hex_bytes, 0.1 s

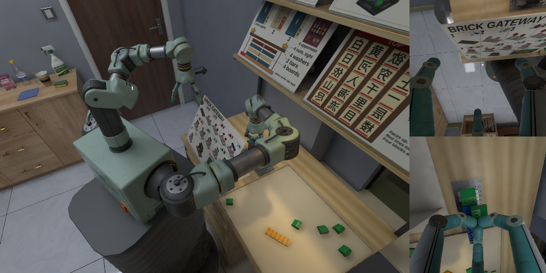R 206 810 786, 13 99 9, 97 -11 -19, 4, tips 0 -10 132, 8 5 133, -8 5 133. L -125 608 912, 0 100 0, 76 0 -65, 142, tips 0 82 147, 71 -41 147, -71 -41 147. Base. Camera 944, -5 70 71, 100 8 0

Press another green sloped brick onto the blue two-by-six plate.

8058037F3800800800FFF800800800800800800800800800800800800800800800000800800800800800800800800800800800800
